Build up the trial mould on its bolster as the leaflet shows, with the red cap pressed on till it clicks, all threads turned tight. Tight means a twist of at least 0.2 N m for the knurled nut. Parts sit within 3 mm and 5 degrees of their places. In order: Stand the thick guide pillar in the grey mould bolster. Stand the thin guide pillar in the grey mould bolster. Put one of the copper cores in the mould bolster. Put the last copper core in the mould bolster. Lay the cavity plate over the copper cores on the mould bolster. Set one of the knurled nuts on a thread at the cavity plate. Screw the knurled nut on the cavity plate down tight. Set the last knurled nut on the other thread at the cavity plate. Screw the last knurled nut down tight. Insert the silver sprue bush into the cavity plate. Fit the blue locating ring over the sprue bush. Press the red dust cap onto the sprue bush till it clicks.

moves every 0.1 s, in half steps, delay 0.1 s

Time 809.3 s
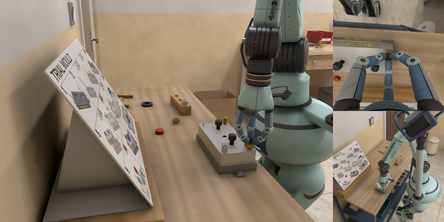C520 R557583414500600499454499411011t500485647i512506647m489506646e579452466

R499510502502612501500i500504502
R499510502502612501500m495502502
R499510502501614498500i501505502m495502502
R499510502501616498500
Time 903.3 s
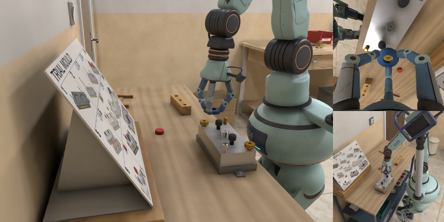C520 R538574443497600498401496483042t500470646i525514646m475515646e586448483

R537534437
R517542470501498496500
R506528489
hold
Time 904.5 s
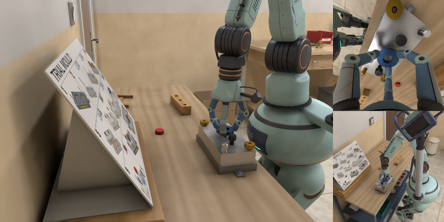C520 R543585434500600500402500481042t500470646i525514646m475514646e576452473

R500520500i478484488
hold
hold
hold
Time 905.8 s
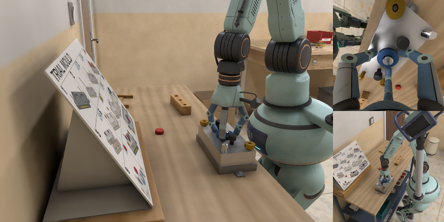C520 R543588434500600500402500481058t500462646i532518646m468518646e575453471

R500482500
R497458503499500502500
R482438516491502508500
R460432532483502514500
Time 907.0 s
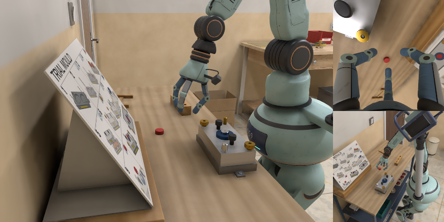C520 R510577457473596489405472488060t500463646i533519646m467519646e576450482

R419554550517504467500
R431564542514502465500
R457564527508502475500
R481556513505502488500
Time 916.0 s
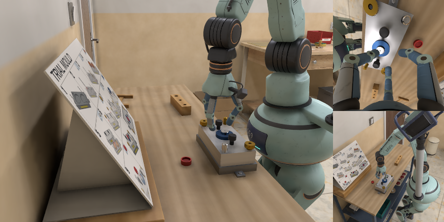C520 R534579429500599512401499515049t500468647i529517647m472516647e573454469

R452510460523562529500
R455514463520560532500
R457520464519558534500
R458528466516556537500
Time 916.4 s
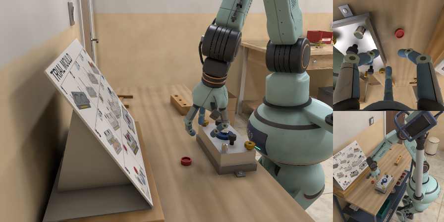C520 R523582422488594531421472554049t500468647i528517647m472516647e566461454

R462542468515556541500
R468556473512554541500
R478560482509538533500
R491556492505524522500
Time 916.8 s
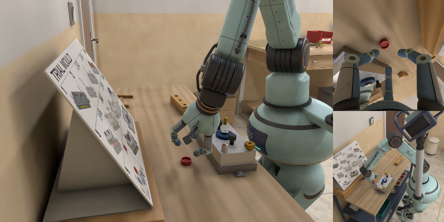C520 R516592416477585547456448573049t500468647i528517647m472517647e559474439

R498534499501512511500
hold
hold
Rt500510500i501500500m499500500
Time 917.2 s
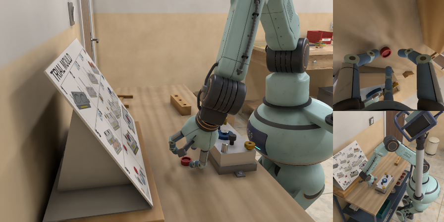C520 R516597416476584549463446575049t500468647i528517647m472517647e558477436

Rt500512501
Rt500521494
Rt500527485
Rt500526483
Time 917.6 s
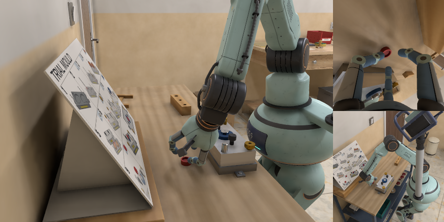C520 R516597416476584549462446575035t500490641i529517647m471517647e558477436

Rt500522483
Rt500517486
Rt500515487
Rt500513484
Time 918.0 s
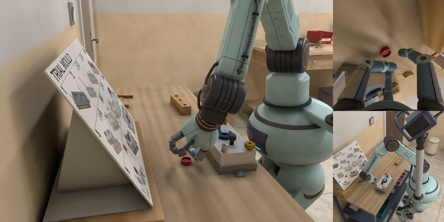C520 R516597416476584549462446575039t500516621i529517647m471517647e558477436

Rt500512481
hold
Rt500504491
R500502500t500500498
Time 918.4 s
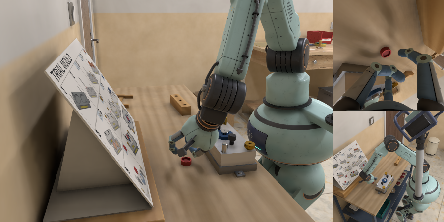C520 R516597416476584549462446575047t500528603i529517647m471517647e558477436

R501510498t500499499
R504518498
R504526498t500499499
R503530500t500500498
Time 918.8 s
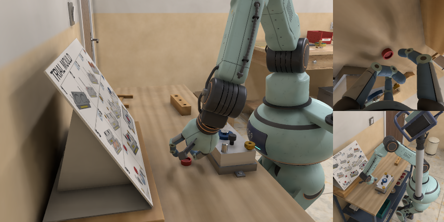C520 R516600416476584549462446575046t500527602i529517647m471517647e558479434

R500526500t500500498
R500520500t500500497
Rt500500497
R500504500
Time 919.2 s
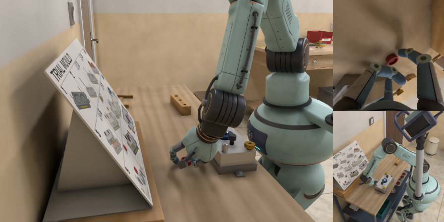C520 R517605416476584549463446575046t500527598i529517647m471517647e556482433

hold
Rt500500501
Ri495497500m505497500
Rt500501501i496498501m504498501
Rt500501501i496498501m504498501
Rt500501502i496498501m504498501
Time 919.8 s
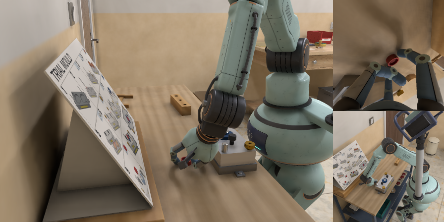C520 R517605416476584549462446575041t500527599i526515647m474515647e556482433

Rt500501503i496498501m504498501
Rt500501503i496498501m504498501
Ri496497501m505497500
R500500500m505497500
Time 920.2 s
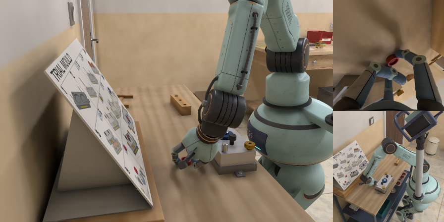C520 R517605416476584549462446575038t500528602i523514649m478513649e556482433

Ri496497500m505497500
Ri495496500m506497500
Rm506497499
hold
Ri494497498m506497498
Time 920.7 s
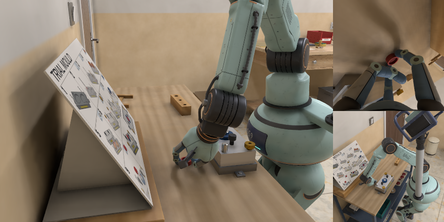C520 R517604416475584549463446575036t500529602i522513651m479512650e556482433

hold
R499496502491500495500
R497486503482500490500
R499484504475500487500i495498499
R501488506470500486500m505500499
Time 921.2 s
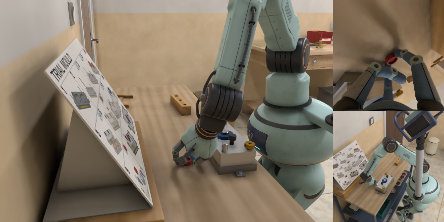C520 R516602416479589541460454579035t500529602i523511650m480510650e556477439

R499490504467500483500
R496490505467500483500i494498499
R496492505467500483500
R499492504467500483500
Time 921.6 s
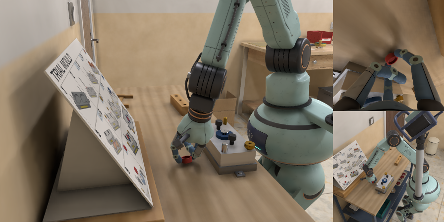C520 R516601416491598518456479587035t500529602i523511651m479510650e556470449

R498494506467500483500
R498494506466500482500
R498496506467500483500
R495496506467500483500
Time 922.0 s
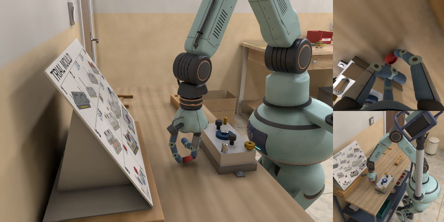C520 R516599417502600496455504589035t500529602i522511651m479510650e554467456

R498496506467500483500
R498496506467498483500
R498498506466498482500
R496498505467500483500
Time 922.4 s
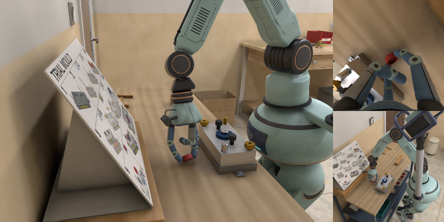C520 R516598418516594469458535584035t500529602i522511651m479510650e548468465

R496498505467500483500
R496500505467500483500
R496502507466500485500
R496502507466500485500
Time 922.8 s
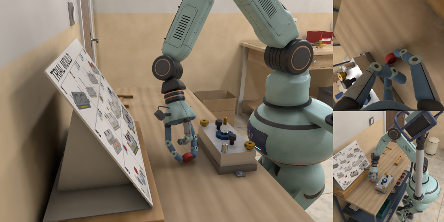C520 R515598418527581447464559572035t500529602i522510651m479510650e541473469

R498502506467500483500
R496504505467500483500
R496510505470500486500
R498514506478500489500
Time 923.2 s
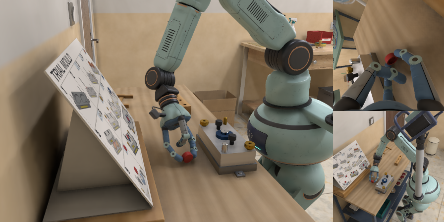C520 R515598419535562429473579555035t500529602i522511651m479510650e531483474

R497508503489500494500
R500502500497500497500
hold
hold
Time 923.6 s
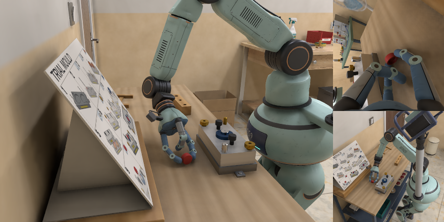C520 R515599419537554425476584549035t500529602i522511651m479510650e529486475

Ri506504500m494503500
Ri505503500m495503500
Ri505503500m496502499
Ri504503499m496503499
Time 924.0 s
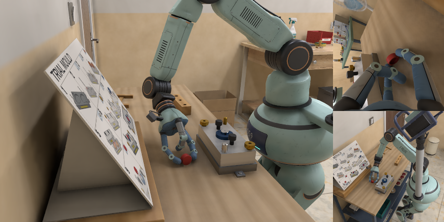C520 R515599419537555425476584549041t500529602i527513651m475512650e529486475

Ri504503499m496503499
Ri503504499m497503499
Ri503503499m497503499
hold
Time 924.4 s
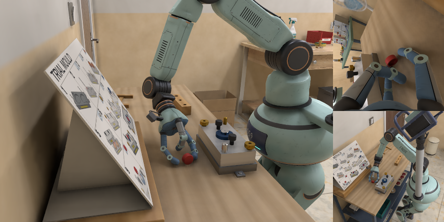C520 R515599419537555425476584549048t500529602i530517650m472515648e529486474

Ri501501498m499501498
hold
Ri499500498
Ri498499499
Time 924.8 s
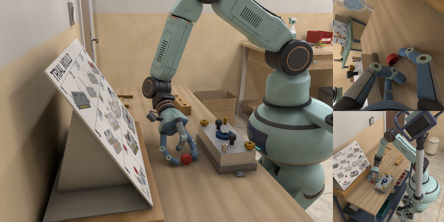C520 R515599419537555425476584549049t500529602i531518648m471516646e529486474

R500500500502500501500
R503498497513498506500
R505498494525500513500
R505496494533500517500
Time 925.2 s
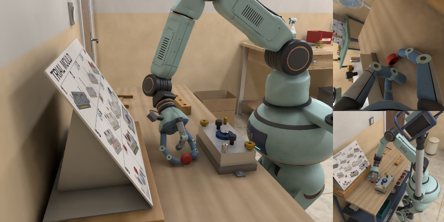C520 R515599419535563431472577557048t500529602i529517647m471516646e532482473

R504496493534500518500
R504498493534500518500
R504500493536500517500
R504500493534500515500
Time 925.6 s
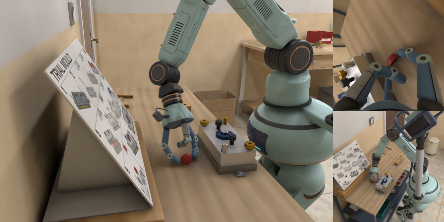C520 R516599418525583450463556574048t500529602i529517647m471516646e542473468

R504500493533500517500
R504500493534500518500
R504500493534500518500
R504502493533500517500
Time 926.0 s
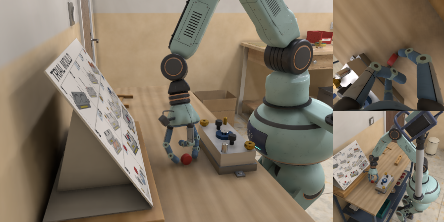C520 R516600417513595473457530585048t500529602i529517647m471516646e550468462

R504502493534500515500
R504502493536500517500
R504504493534502518500
R504504495534502518500
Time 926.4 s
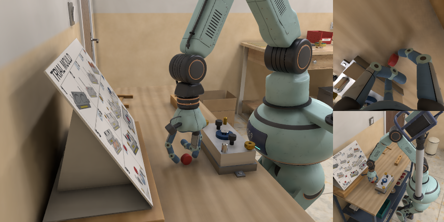C520 R517601416501600498455502589048t500529602i529517647m471516646e554468455

R501504496534500518500
R501506496534500518500
R502506494534500518500
R502506494534500518500
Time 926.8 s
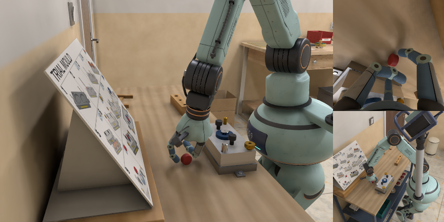C520 R517602416488596524457473586048t500529602i529517647m471516646e556472445

R502506494534500518500
R501508496533500517500
R501508496530500514500
R501504498518500510500
